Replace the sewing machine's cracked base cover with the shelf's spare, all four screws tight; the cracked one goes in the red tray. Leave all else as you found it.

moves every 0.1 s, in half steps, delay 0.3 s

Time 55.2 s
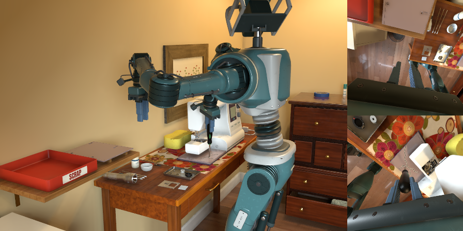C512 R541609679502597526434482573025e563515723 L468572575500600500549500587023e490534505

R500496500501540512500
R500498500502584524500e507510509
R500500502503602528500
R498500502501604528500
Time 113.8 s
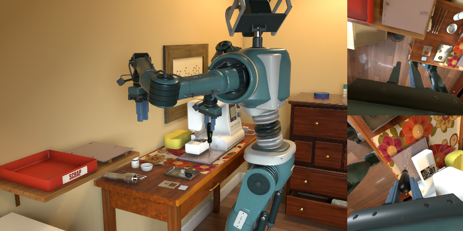C512 R541608679502597526446479581025e565515723 L468572575500600500549500587023e490534505

R500500500501606528500
R500500502501606530500e509518505
R500498502503606530500
R500498500503606530500
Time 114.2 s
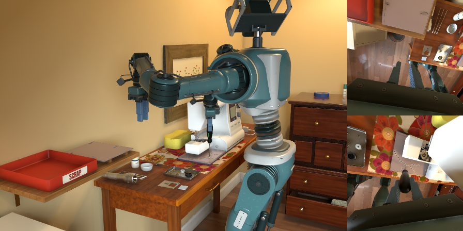C512 R540608680501597526525475593025e567520726 L468572575500600500549500587023e490534505

R502500500503606528500
R502500500501606528500e509520505
R500500500501606530500
R502500500503606530500
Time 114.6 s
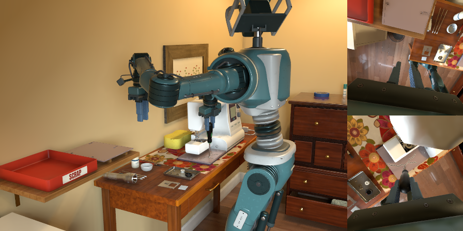C512 R541607680501597526588487545025e569524727 L468572575500600500549500587023e490534505

R502500500503606528500
R502500500503604530500e506520503
R502500498503606530500
R500500498501606528500e506518503
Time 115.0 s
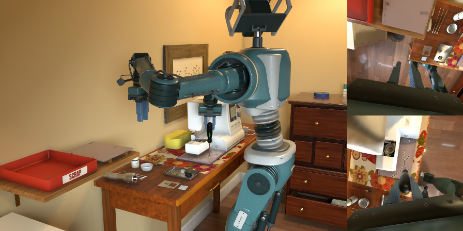C512 R541608680501597526594507467025e571529729 L468572575500600500549500587023e490534505

R500500498501606528500
R502500500503606528500
R500500500503606530500
R500500498503606530500e504522500
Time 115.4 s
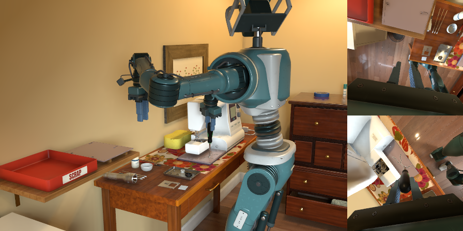C512 R541608680501597526540523411025e572533729 L468572575500600500549500587023e490534505

R500500498503606528500
R500500498503606528500e504518502
R500500498503606530500
R500500498503606530500
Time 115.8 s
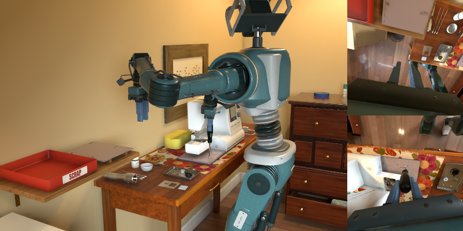C512 R541608679501597526459524412025e574538730 L468572575500600500549500587023e490534505

R498500500501606530500e508520499
R498500500500598526500
R500500500501562516500
hold
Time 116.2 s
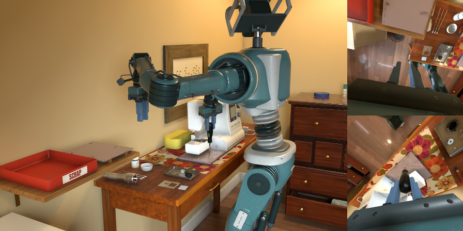C512 R541608679501596526405509470025e575543730 L468572575500600500549500587023e490534505

hold
R498500500500500500500
hold
hold
